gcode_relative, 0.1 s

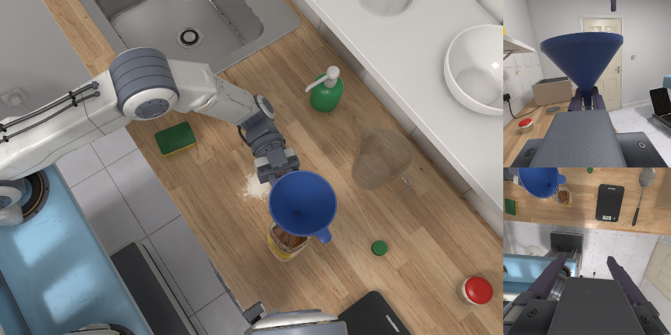R 521 -315 530, 0 0 -100, 0 -100 0, 80. L 696 -169 287, -26 -96 11, -97 26 0, 17. Camera 504 -276 1094, 21 28 -94, 82 -57 1

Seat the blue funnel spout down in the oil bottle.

T2 G91 G1 X0.1 Y0.0 Z-0.3 A0.0 B0.0 C0.0 S40.1
